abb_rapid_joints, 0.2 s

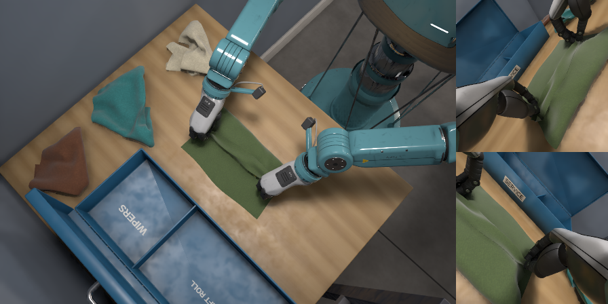R joints 41 13 -26 65 16 -60 14, 615 -199 867, -1 -1 -100, 100 9 -1, 0, tips 15 43 123, 21 55 125, 4 52 124. L joints 66 5 -84 50 44 -44 39, 605 15 868, -2 1 -100, -94 34 2, 0, tips 18 -48 124, 21 -61 124, 3 -49 125. Torso joints 387. Base. Camera 821 64 1773, -21 -20 -96, -70 72 1
T_ROB_R: MoveAbsJ [40.8,12.8,-26.1,65.4,16.3,-59.8,14.4], vmax, fine, tool0;
T_ROB_R: g_MoveTo 0.0;
T_ROB_R: Set_thumb [14.8,42.7,122.8];
T_ROB_R: Set_index [20.6,54.9,124.7];
T_ROB_R: Set_middle [3.8,52.4,124.1];
T_ROB_L: MoveAbsJ [66.2,5.2,-84.2,50.5,43.6,-44.4,38.9], vmax, fine, tool0;
T_ROB_L: g_MoveTo 0.0;
T_ROB_L: Set_thumb [17.7,-48.5,123.8];
T_ROB_L: Set_index [20.7,-61.3,124.4];
T_ROB_L: Set_middle [3.3,-49.0,124.6];
Set_torso [387.2];
Set_base [0.0,0.0,0.0];

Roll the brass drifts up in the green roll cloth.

T_ROB_R: g_MoveTo 5.6;
T_ROB_R: Set_thumb [15.2,35.1,124.3];
T_ROB_R: Set_index [21.0,58.5,125.1];
T_ROB_R: Set_middle [3.9,58.5,125.1];
T_ROB_L: g_MoveTo 6.2;
T_ROB_L: Set_thumb [15.2,-34.8,123.9];
T_ROB_L: Set_index [20.6,-57.5,124.8];
T_ROB_L: Set_middle [4.3,-58.6,125.1];
Set_base [0.1,0.0,0.0];
